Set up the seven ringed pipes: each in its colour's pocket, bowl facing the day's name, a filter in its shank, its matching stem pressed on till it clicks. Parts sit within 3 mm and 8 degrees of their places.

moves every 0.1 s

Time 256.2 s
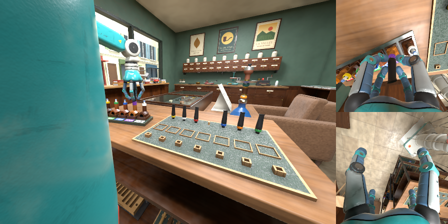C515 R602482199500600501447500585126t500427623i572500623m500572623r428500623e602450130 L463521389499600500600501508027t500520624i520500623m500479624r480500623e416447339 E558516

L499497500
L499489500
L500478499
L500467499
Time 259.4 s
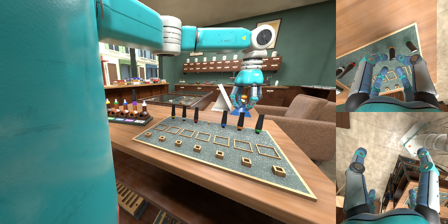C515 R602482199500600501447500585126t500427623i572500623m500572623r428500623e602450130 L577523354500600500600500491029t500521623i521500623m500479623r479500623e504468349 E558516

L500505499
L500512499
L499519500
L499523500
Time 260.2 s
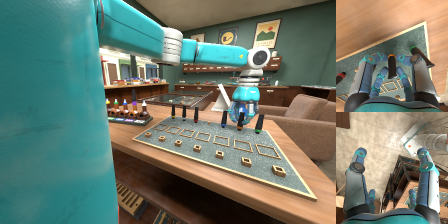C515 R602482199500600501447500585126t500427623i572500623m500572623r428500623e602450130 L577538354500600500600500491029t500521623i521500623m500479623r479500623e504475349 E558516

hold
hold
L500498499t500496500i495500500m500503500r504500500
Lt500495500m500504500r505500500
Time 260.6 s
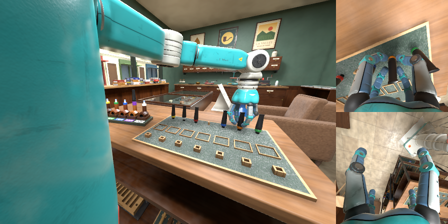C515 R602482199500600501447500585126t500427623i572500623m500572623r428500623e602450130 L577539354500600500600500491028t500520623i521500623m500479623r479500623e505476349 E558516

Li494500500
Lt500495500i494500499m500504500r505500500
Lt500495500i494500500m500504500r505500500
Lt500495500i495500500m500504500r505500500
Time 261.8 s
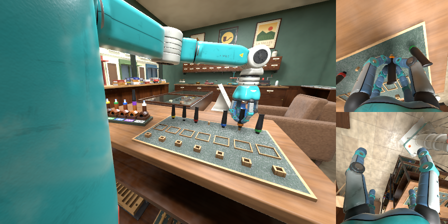C515 R602482199500600501447500585126t500427623i572500623m500572623r428500623e602450130 L577534354500600500600500491014t500513622i513500623m500485622r486500623e504473349 E558516

L496457501500499500500e497478502
L490452502500498500500
L482452504
L472457508500498500500
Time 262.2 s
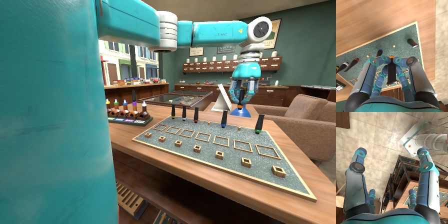C515 R602482199500600501447500585126t500427623i572500623m500572623r428500623e602450130 L573516355500600500600500493014t500513622i513500623m500485622r486500623e500464351 E558516

L462466510
L454477513500498501500
L450486514
L448492515500498500500
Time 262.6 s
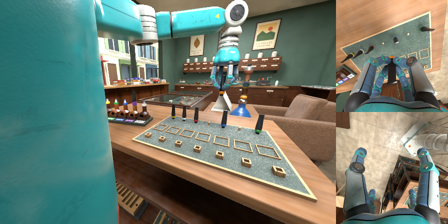C515 R602482199500600501447500585126t500427623i572500623m500572623r428500623e602450130 L555505360500600500600500496014t500513622i513500623m500485622r486500623e482458357 E558516

L448494515500498500500
L448495515
L448495515500499501500
L448495515500498500500
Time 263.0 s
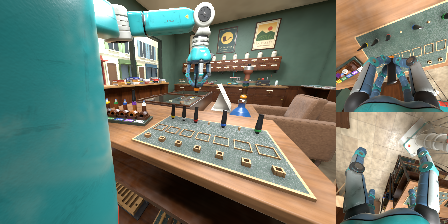C515 R602482199500600501447500585126t500427623i572500623m500572623r428500623e602450130 L532503367500600501600500498014t500513622i513500623m500485622r486500623e460456359 E558516

L448495515499498500500
L449495515499498500500
L449495515500498500500
L449495515
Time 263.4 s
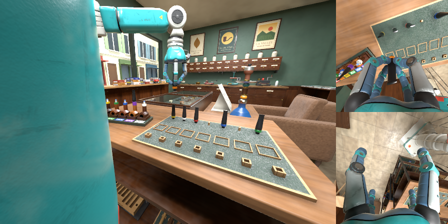C515 R602482199500600501447500585126t500427623i572500623m500572623r428500623e602450130 L510502373501600500600499501014t500513622i513500623m500485622r486500623e440453354 E558516

L448495515500499501500
L448495515500498501500
L449495515500498500500
L449495515500498500500
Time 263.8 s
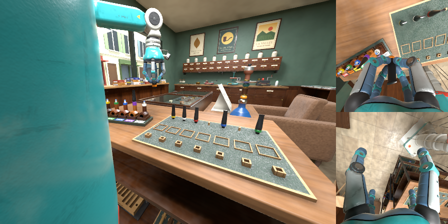C515 R602482199500600501447500585126t500427623i572500623m500572623r428500623e602450130 L488500380500600500600500503014t500513622i513500623m500485622r486500623e424449345 E558516

L448495515500498500500e473496479
L449495515500498500500
L449495516
L448495516500498501500
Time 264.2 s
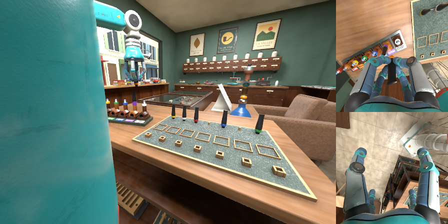C515 R602482199500600501447500585126t500427623i572500623m500572623r428500623e602450130 L466498387500600500600500506014t500513622i513500623m500485622r486500623e413447336 E558516

L449495515
L449495515500498500500
L449495515500498500500
L448495515
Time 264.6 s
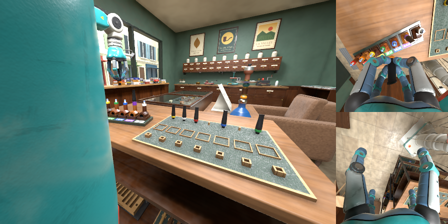C515 R602482199500600501447500585126t500427623i572500623m500572623r428500623e602450130 L444496393500600500600500509014t500513622i513500623m500485622r486500623e408445330 E558516

L449496515501499500500e494503494
L449498516501498500500
L450504515500498501500
L455515514500498501500
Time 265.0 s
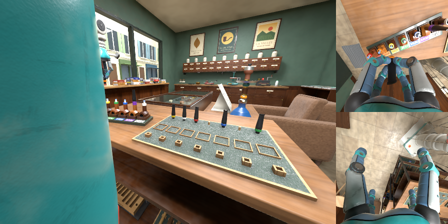C515 R602482199500600501447500585126t500427623i572500623m500572623r428500623e602450130 L422496400500600500599500511014t500513622i513500623m500485622r486500623e407446329 E558516

L463525512
L476528507501499500500
L490524503
L498513500500499500500
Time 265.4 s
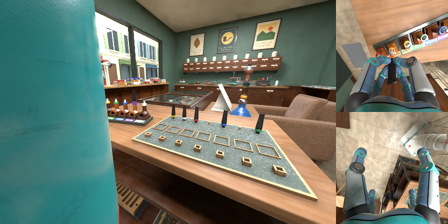C515 R602482199500600501447500585126t500427623i572500623m500572623r428500623e603450130 L411507403500600500599500513014t500513622i513500623m500485622r486500623e407448331 E558516

L500504500
hold
hold
L499504499500503500500
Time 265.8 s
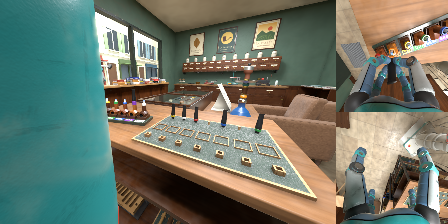C515 R602482199500600501447500585126t500427623i572500623m500572623r428500623e602450130 L411509403500600500599500513014t500513622i513500623m500485622r486500623e408448331 E558516

L499509498500505500500
L499511499500504500500
L500511500
L501510500
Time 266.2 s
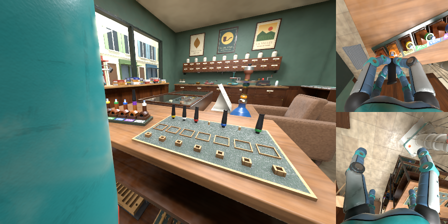C515 R602482199500600501447500585126t500427623i572500623m500572623r428500623e602450130 L410513403500600500600500508014t500513622i513500623m500485622r486500623e408448331 E558516

L500509499
hold
L499501500
L499499500
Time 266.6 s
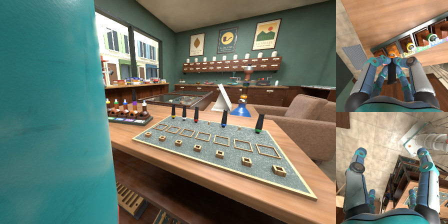C515 R602482199500600501447500585126t500427623i572500623m500572623r428500623e602450130 L410516403500600500600500508014t500513622i513500623m500485622r486500623e408449332 E558516

hold
hold
L500502500
L500506500
L500509500
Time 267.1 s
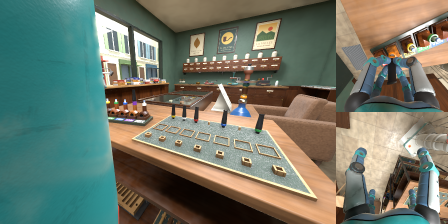C515 R602482199500600501447500585126t500427623i572500623m500572623r428500623e602450130 L411518403500600500600500508014t500513622i513500623m500485622r486500623e408449332 E558516

L499509500e499504501
L499509500
L500508500
L500509499
